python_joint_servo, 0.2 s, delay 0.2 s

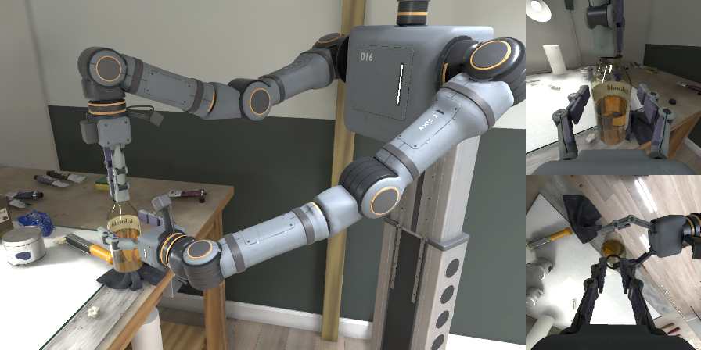R joints 69 -8 43 -3 -112 2, 671 -138 1181, 0 0 -100, -7 100 0, 23. L joints 42 -14 35 87 -59 76, 670 -140 1102, 34 -94 0, -94 -34 0, 80. Torso joints 873. Camera 812 612 1484, -49 -79 -36, -85 53 0
right.servo_j([1.209, -0.140, 0.746, -0.050, -1.947, 0.044])
right.gripper.move(0.023)
left.servo_j([0.737, -0.249, 0.605, 1.511, -1.029, 1.320])
left.gripper.move(0.080)
torso.move(0.873)

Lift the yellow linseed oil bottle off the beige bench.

right.servo_j([1.219, -0.140, 0.728, -0.055, -1.947, 0.043])
right.gripper.move(0.000)
left.servo_j([0.734, -0.248, 0.609, 1.510, -1.030, 1.323])
left.gripper.move(0.045)
